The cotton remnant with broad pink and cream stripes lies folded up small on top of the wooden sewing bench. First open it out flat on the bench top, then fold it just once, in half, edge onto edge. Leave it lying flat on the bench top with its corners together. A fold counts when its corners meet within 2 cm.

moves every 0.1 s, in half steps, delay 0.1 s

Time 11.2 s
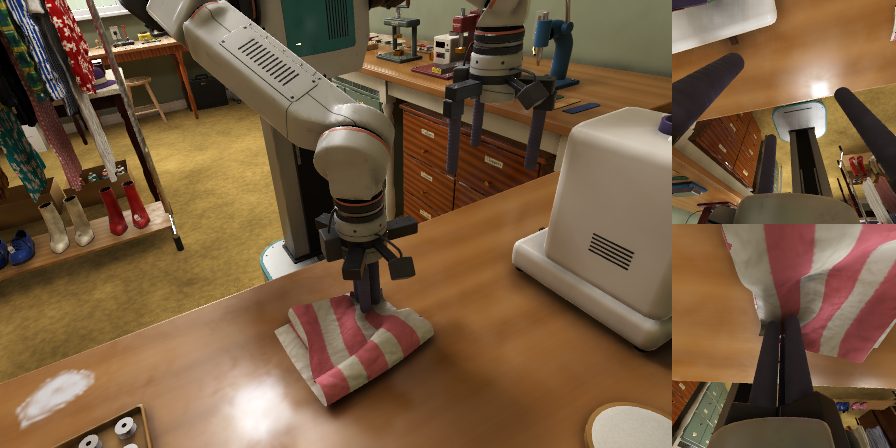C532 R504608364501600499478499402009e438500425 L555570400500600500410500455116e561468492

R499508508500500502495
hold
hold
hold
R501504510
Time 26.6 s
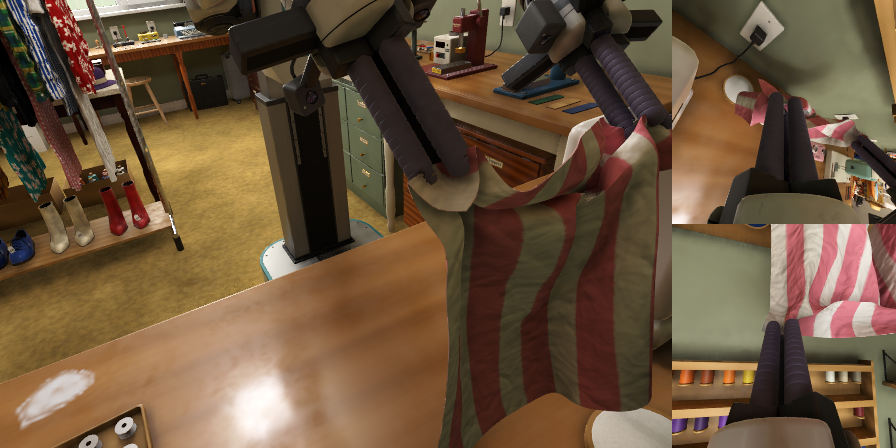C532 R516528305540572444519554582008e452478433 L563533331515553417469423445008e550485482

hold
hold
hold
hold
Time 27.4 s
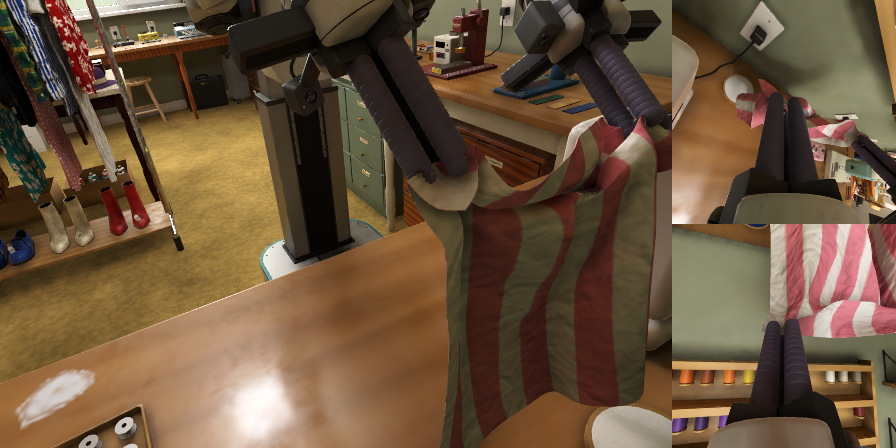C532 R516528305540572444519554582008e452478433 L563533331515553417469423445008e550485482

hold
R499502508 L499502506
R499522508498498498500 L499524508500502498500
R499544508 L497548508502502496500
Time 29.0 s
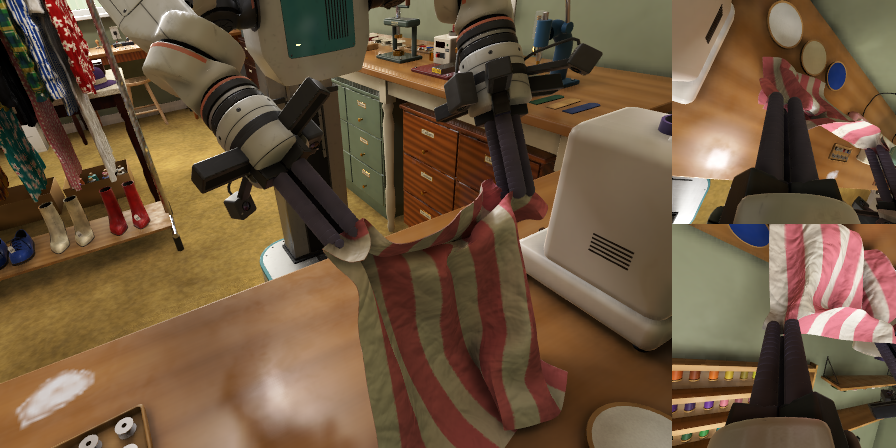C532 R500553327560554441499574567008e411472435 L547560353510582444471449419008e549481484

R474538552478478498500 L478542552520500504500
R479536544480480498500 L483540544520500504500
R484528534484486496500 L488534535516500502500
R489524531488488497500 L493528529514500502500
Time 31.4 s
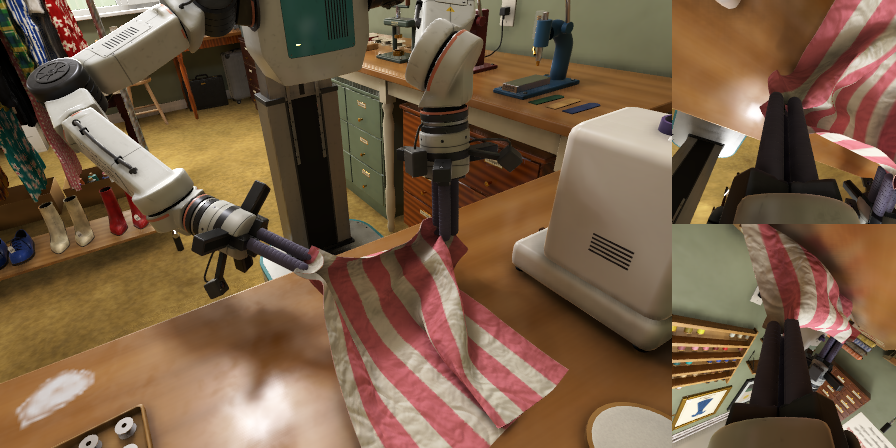C532 R486582356586522453488597523008e367539455 L536592382503599486473488405008e550490481

R491524525488492497500 L491528531510500501500
R491528529487490495500e502536518 L490532533512502503500
R489530529485490494500e504532515 L490534533512504503500
R491530525485492494500e507526511 L491532531510506501500
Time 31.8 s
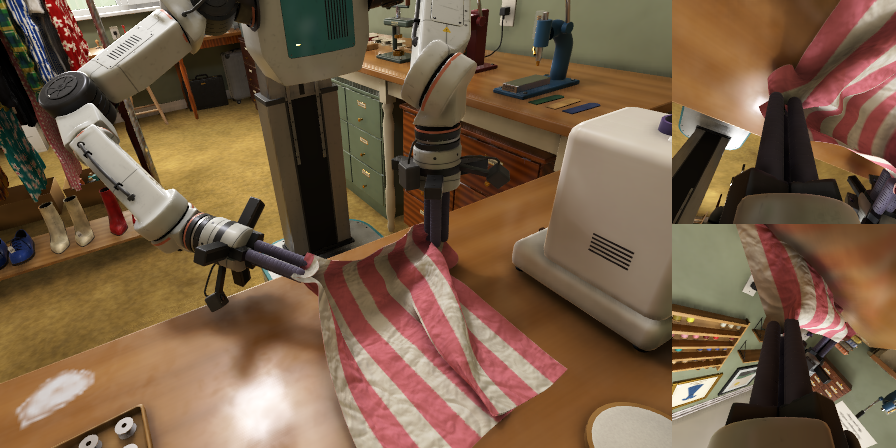C532 R484590362590513458490599511008e366547460 L533600389501600496472496404008e550495480

R492526521486494496500e508518505 L493530523508506501500
R492522517490494497500e506510501 L496528514506506501500
R493518511e504504496 L500522502
R493514507e504502496 L503518494
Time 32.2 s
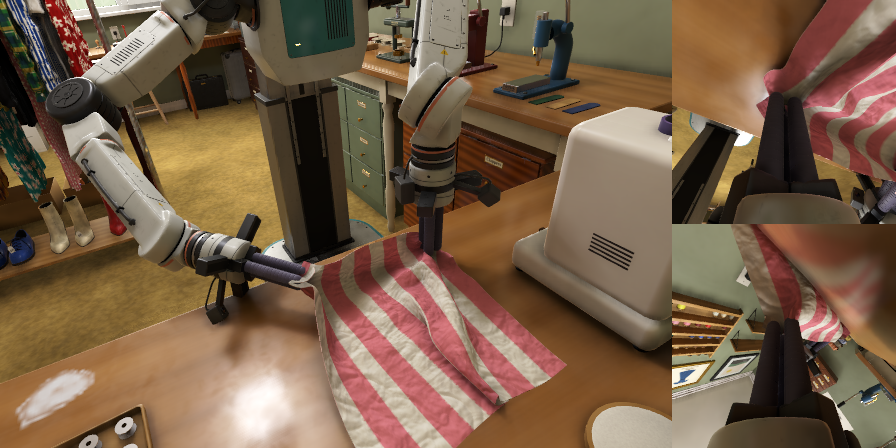C532 R482595365592508460493600504008e367550461 L532607391500600500468500405008e549500479

R493506505 L504510496
R498500504 L502502500
hold
hold
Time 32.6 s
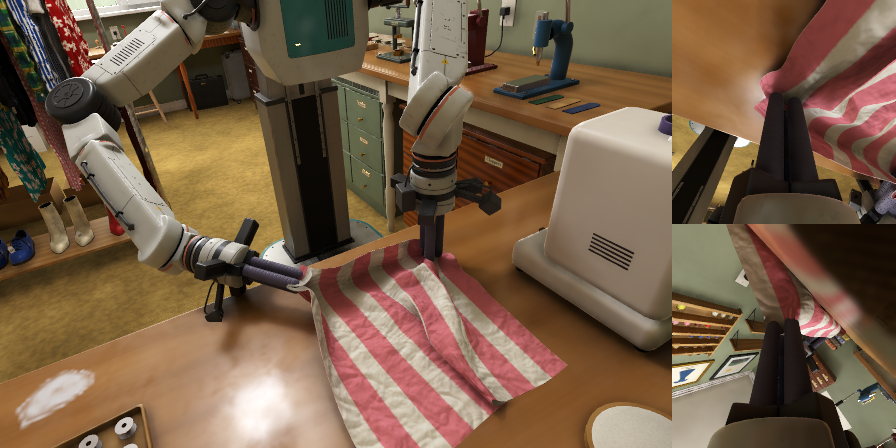C532 R481596366591508460493600504008e367549461 L532608390500600500468500405008e548503479

hold
hold
R500498502
R500498500
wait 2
R493496505498500502524
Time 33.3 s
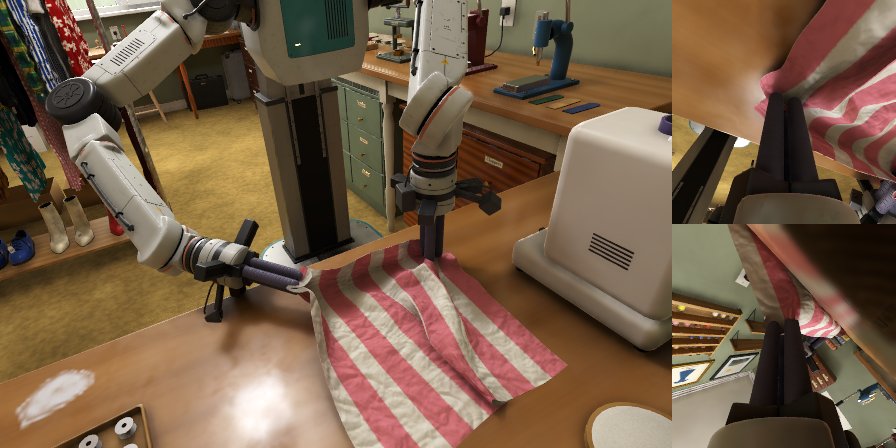C532 R481597365592508461493600504008e367549461 L532608390500600500468500405008e548503479

R487496509
R479496512500500500500e490482499
R472498515e486474498
R466498518e482468502
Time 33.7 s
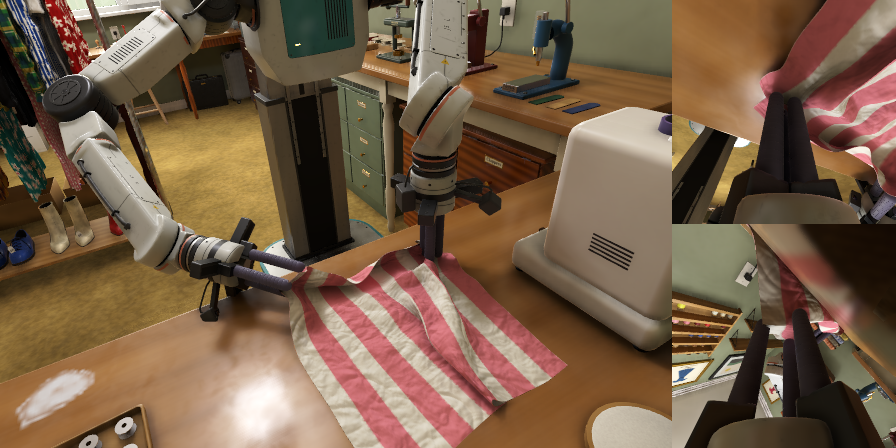C532 R478596367592509461492600503032e365547461 L532608390500600500468500405008e548503479

R457498522e479466506
R441496528e473460511
R432492531500500502500
R451466523501502512500
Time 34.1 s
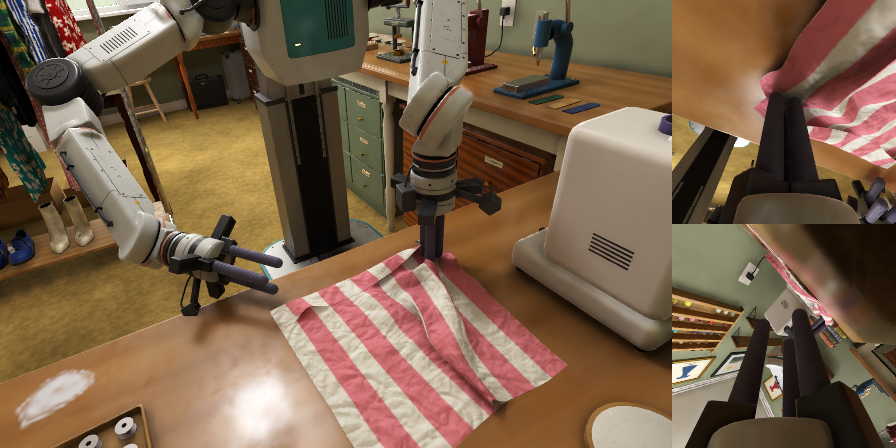C532 R468596371591509460492600503032e359538463 L532608390500600500468500405008e548503479

R479442512503506525503
R496434504505506529500
R500440504503504526500
R500452502502504520500 L502500502
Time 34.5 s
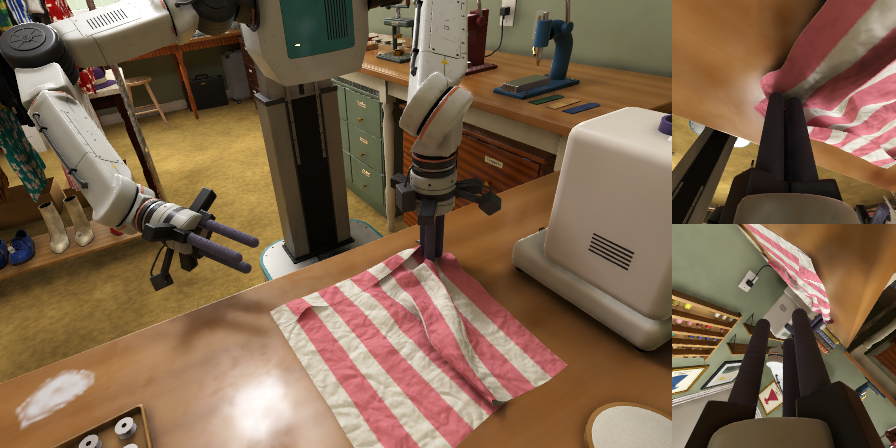C532 R461587374588523458477597506035e352522467 L532608390500600500468500405008e548503479

R500474502
R500492502
hold
hold
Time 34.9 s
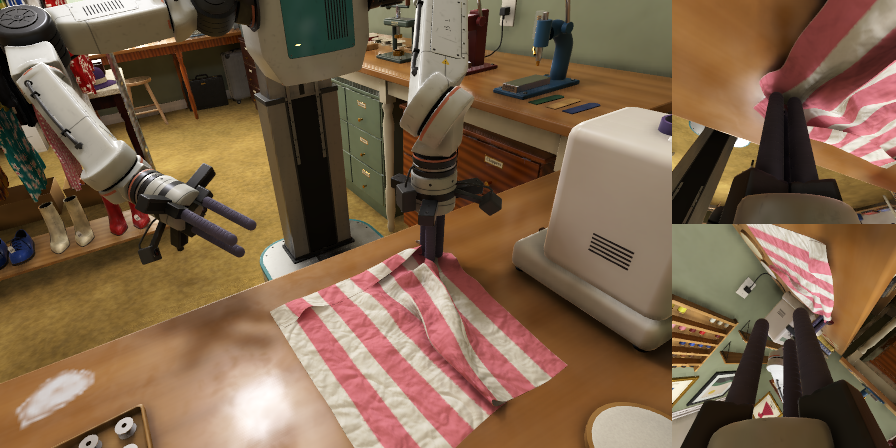C532 R461580373584531456469595508035e351516469 L532608390500600500468500405008e548503479

hold
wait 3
R504500502
R506500503
R508500503500498498500
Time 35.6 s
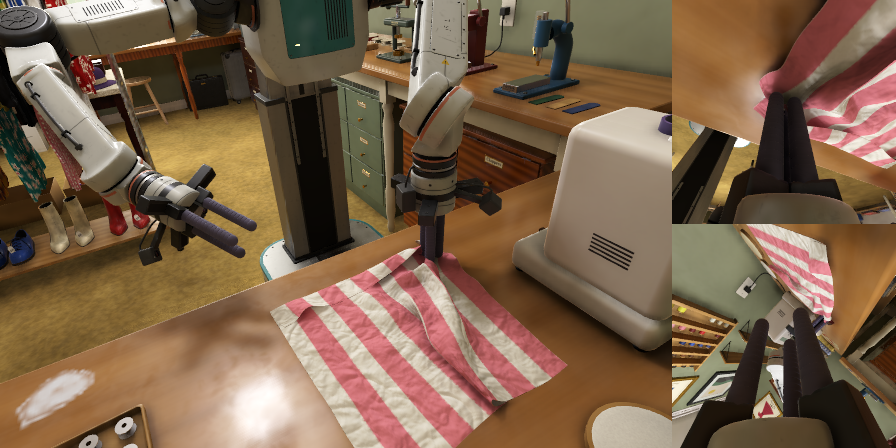C532 R461581373584531456469595507035e351516469 L532608390500600500468500405008e548503479

R510500503498496498500
R512502503498496498500
R516504504498496498500
R518504504500494498500
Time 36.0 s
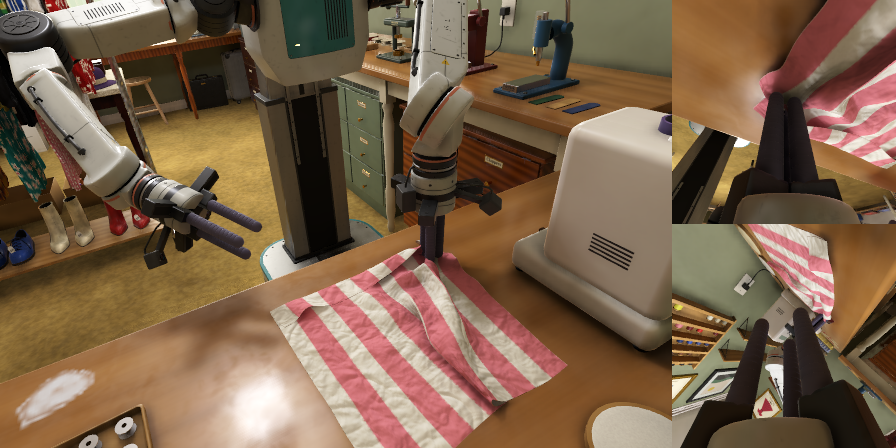C532 R463582373586529458470595506035e351518468 L532608390500600500468500405008e548503479

R522504504500494498500
R524504505498492498500
R526506505498492498500e514516483
R529506507498490500500e519516478
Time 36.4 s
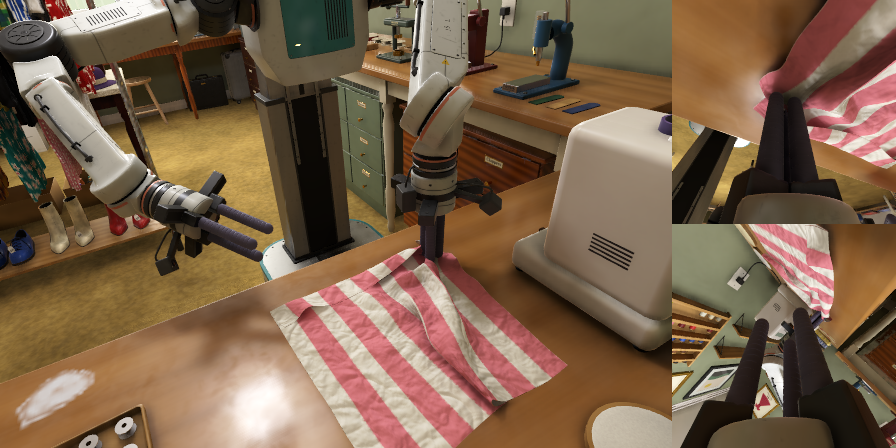C532 R468583374589528463472596504035e353522465 L532608390500600500468500405008e548503479

R534504506498490500500e521518476
R537508508498488498500
R539508508498488498500
R541508511498486500500
